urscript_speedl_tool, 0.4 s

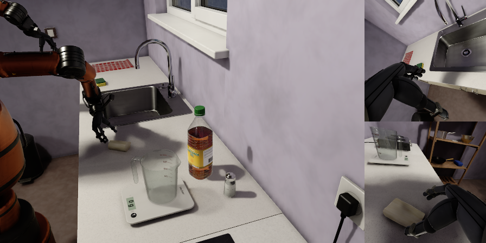R -342 619 1083, 59 79 -18, -29 0 -96, 72, tips 13 -3 104, 20 82 105, 5 82 105, -8 34 55. L -642 311 1343, 0 100 0, -37 0 -93, 81, tips 13 10 103, 18 -89 104, 3 -89 105, -11 -90 102. Camera 681, -2 46 89, 100 4 0

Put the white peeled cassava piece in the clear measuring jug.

speedl(in_tool([-0.030, 0.005, 0.069, 0.00, 0.00, 0.00]), a=5) # right
rq_move(84) # right
set_thumb([0.000, 0.014, 0.000]) # right
set_index([0.000, -0.012, 0.000]) # right
set_middle([0.000, -0.012, 0.000]) # right
set_ring([0.000, 0.000, 0.000]) # right
speedl(in_tool([0.000, 0.000, 0.000, 0.00, 0.00, 0.00]), a=5) # left
rq_move(0) # left
set_thumb([0.000, 0.000, 0.000]) # left
set_index([0.000, 0.000, 0.000]) # left
set_middle([0.000, 0.000, 0.000]) # left
set_ring([0.000, 0.000, 0.000]) # left
